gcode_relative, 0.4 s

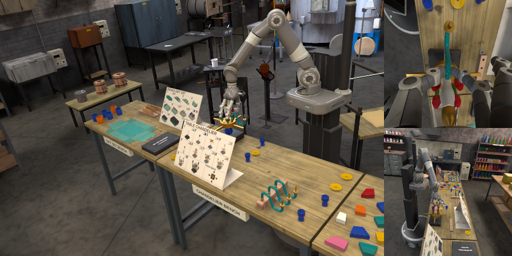R 416 -294 1088, 7 6 -100, 98 17 8, 6, tips 0 -16 175, 30 98 175, 0 13 178, -30 95 176. Base. Camera 1508 1206 1958, -40 -79 -46, -85 51 -14

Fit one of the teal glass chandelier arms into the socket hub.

G91 G1 X0.7 Y0.7 Z-9.2 A0.0 B0.0 C0.0 S0.0
